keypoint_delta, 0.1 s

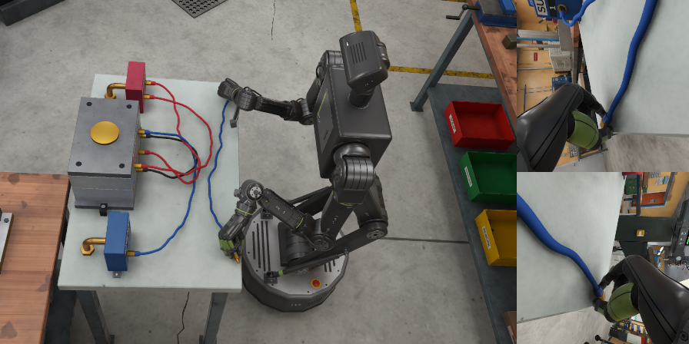R 126 1607 1425, 29 71 64, -91 0 41, 5, tips 15 32 123, 17 61 124, 7 44 66, -10 40 59, -21 40 53. L 155 1607 730, 31 71 -64, 90 -1 44, 4, tips 16 -33 123, 16 -61 124, 6 -44 65, -10 -41 58, -22 -41 53. Base. Camera 1620, 12 83 55, 99 -14 0

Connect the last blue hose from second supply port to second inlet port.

R501495489495500503504500498t503515496i501486496m500500497r500501498l500501499 L499490500497500498505500502t501485496i502513496m500500499r500499498l500500499 B500500500
